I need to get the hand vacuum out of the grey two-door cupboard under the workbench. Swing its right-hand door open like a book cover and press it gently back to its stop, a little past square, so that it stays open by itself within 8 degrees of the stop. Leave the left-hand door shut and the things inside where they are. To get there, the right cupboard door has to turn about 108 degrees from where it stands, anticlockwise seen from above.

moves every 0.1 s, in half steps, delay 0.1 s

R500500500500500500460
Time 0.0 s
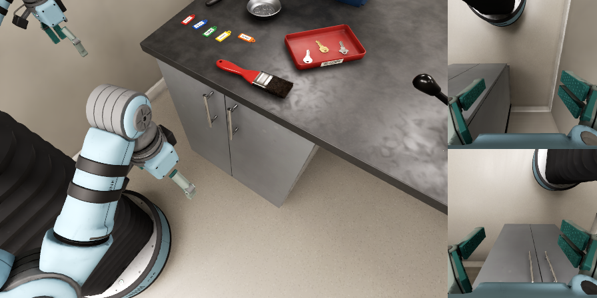C561 R462617297500600500420500560120e438579246 L371619410500600500420500560120e337580364

R502508510503500497460
R508522527507500494460
R516540549514502489460
R522554569520504485460
R524558579522504481500
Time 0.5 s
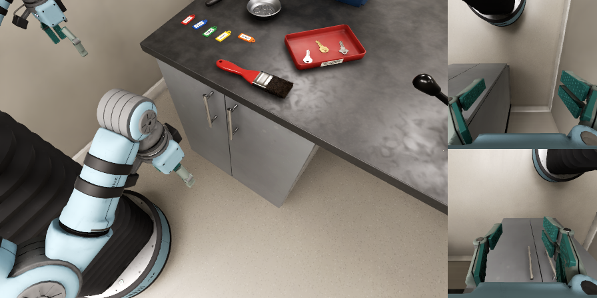C561 R464624305505600507421500561065e434583250 L371619410500600500420500560120e337580364

R527558582523502477500
R531556582525502478500
R537554584525504478500
R541548584526504476500
R546546584528502477500
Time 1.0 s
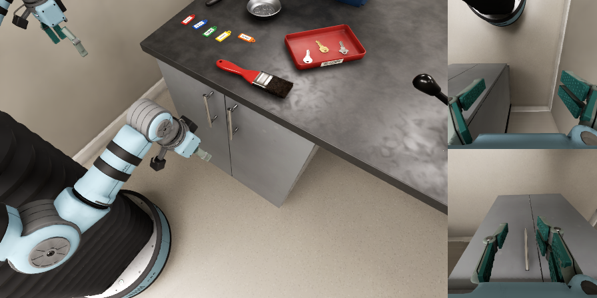C561 R473640328521594526422500563052e424590264 L371619410500600500420500560120e337580364

R550540584528502477500
R553536583526504476494
R552528576525504478500
R551522568522502481487
R543516552515502485500
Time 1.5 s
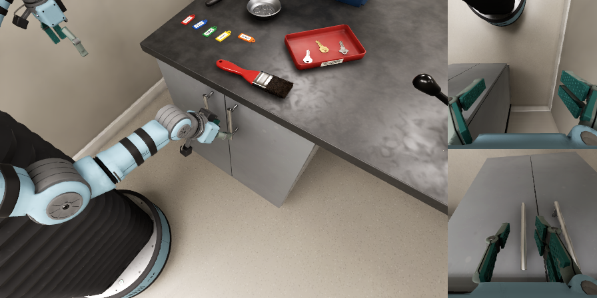C561 R487651350538581544424500565043e425588281 L371619410500600500420500560120e337580364

R531510538509502491461
R519502522
hold
hold
hold
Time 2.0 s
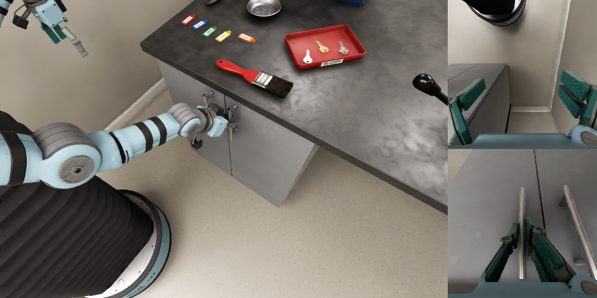C561 R493653357542577548424500565012e431580293 L371619410500600500420500560120e337580364

hold
R497498488
R487498475
R481498454500500500500
R476498435500500500500
R477500420
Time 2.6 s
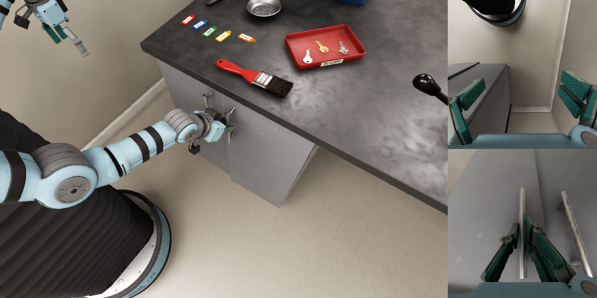C561 R490653352541577549424499565012e427586284 L371619410500600500420500560120e337580364

R481500410
R489502407498502499500
R496502406498500499500
R505502406
R512504405498500499500
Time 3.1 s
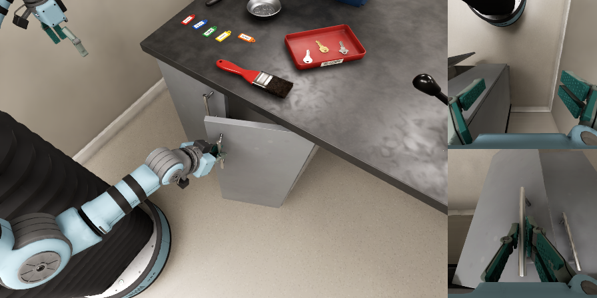C561 R485653327541576550423500564012e421591257 L371619410500600500420500560120e337580364

R522504407
R526504411
R525504434497502501500
R521504457497502501512
R511504481
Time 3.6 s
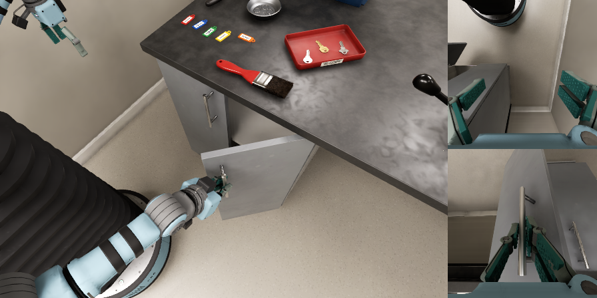C561 R489653304541576551423499563012e425585238 L371619410500600500420500560120e337580364

R504502495
hold
hold
hold
R487496481500504500500
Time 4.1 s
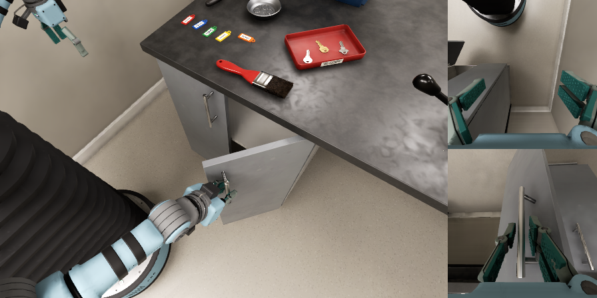C561 R491653301541577549423500564024e426584237 L371619410500600500420500560120e337580364

R471490463500510500497
R444484464500520500500
R418480477500528500491
R412478507500532500500
R419478540502532501486
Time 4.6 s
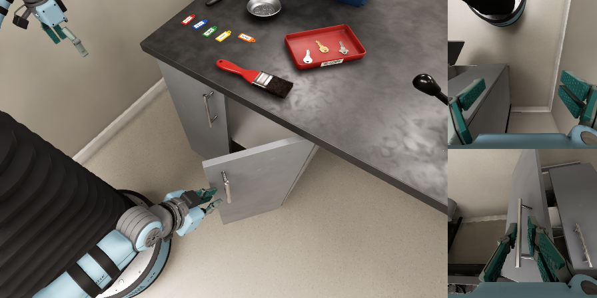C561 R479650294548577542433500574014e418582226 L371619410500600500420500560120e337580364

R441478568503532499500
R466478586500534500500
R500482594500532500500
R530484590500530500500
R552488576500528500500
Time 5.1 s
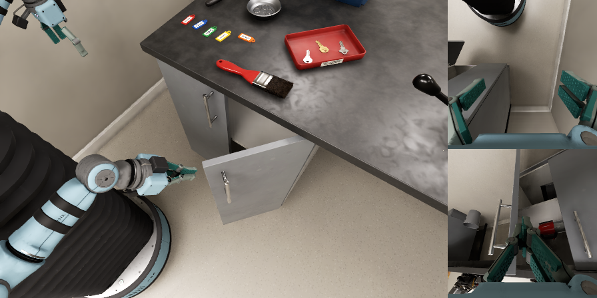C561 R467644312559576526459500591000e398595248 L371619410500600500420500560120e337580364

R562490554502524501500
R550494505502516501500
R538494460500510500500
R527496435500508500500
R522500426501508498500
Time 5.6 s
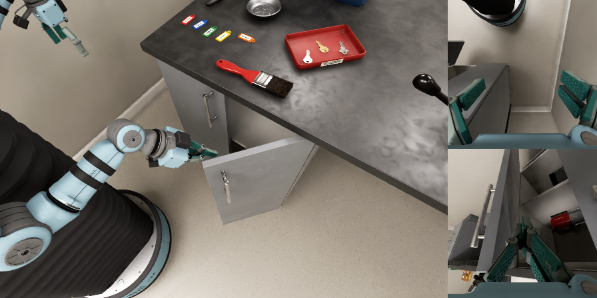C561 R480642320562577514477500597000e408596263 L371619410500600500420500560120e337580364

R526502417501512498500
R534500410500514500500
R542500405500516500500
R550500408498516499500
R560500410498518499500
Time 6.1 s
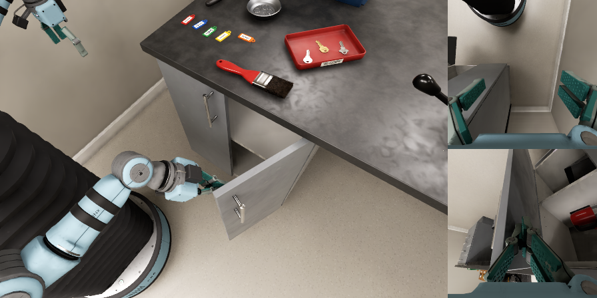C561 R488642297564577508488499599000e416591244 L371619410500600500420500560120e337580364

R565500417498518499500
R571498424498518499500
R573498434500516500500
R567498449500514500500
R556498462498512499500
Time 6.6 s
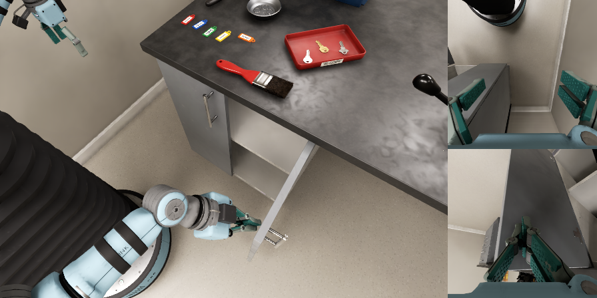C561 R507643275564577498504499600000e430581235 L371619410500600500420500560120e337580364

R542498475498508499500
R526498485498506499500
R515498491
R511498496500502500500
R507498499
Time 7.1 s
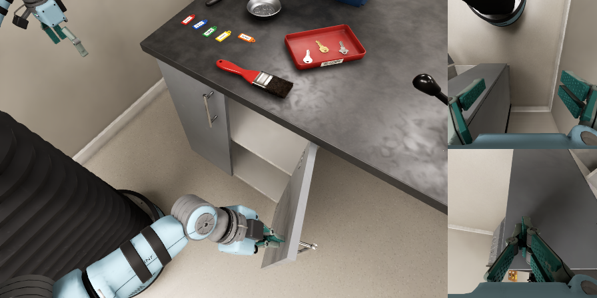C561 R517642268564577493511500599000e436578238 L371619410500600500420500560120e337580364

R504500500
hold
hold
R488500508499500497523
R466500518499500497540
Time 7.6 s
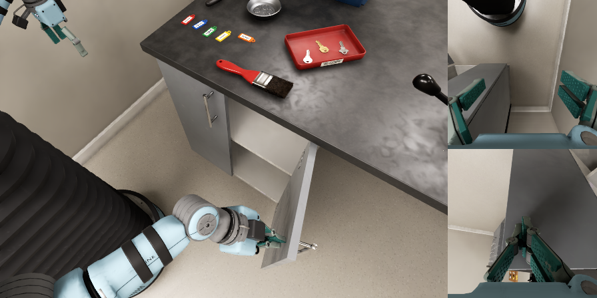C561 R518642268564577493512500599000e436578238 L371619410500600500420500560120e337580364

R440500530500500500540
R424500538500500500540
R420502541500500500540
R424502538499500502540
R443502529499500502540
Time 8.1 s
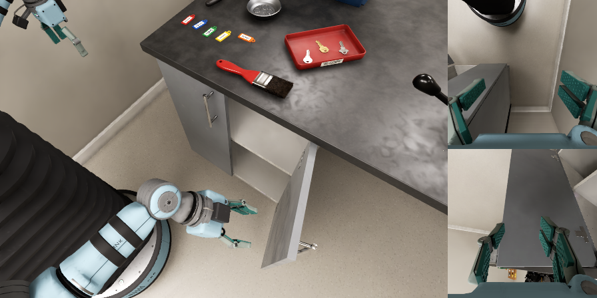C561 R500642277564576492512500599073e427583236 L371619410500600500420500560120e337580364

R463504519500500500538
R483504510
R494500504
R497500501
hold
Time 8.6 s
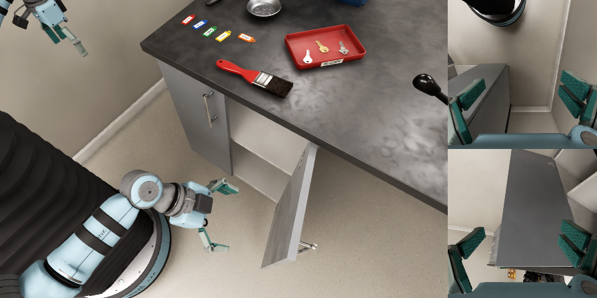C561 R493642280564576492512500599120e420587238 L371619410500600500420500560120e337580364

hold
hold
hold
hold
hold
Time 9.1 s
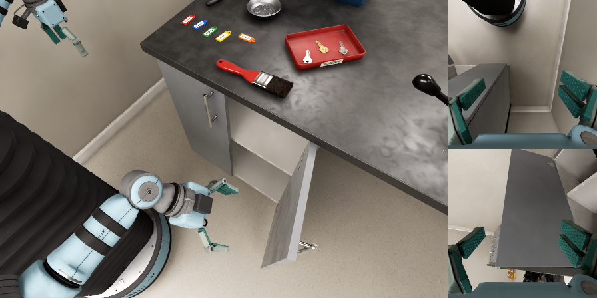C561 R493642280564576492512500599120e420587238 L371619410500600500420500560120e337580364

hold
hold
hold
hold
hold
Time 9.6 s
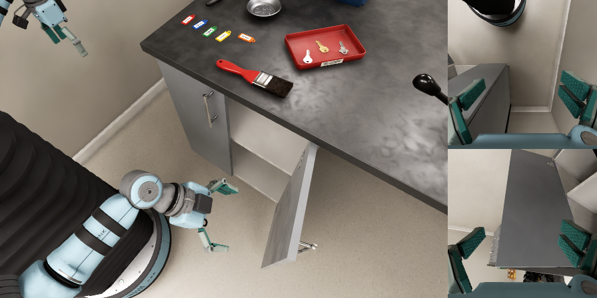C561 R493642280564576492512500599120e420587238 L371619410500600500420500560120e337580364

done
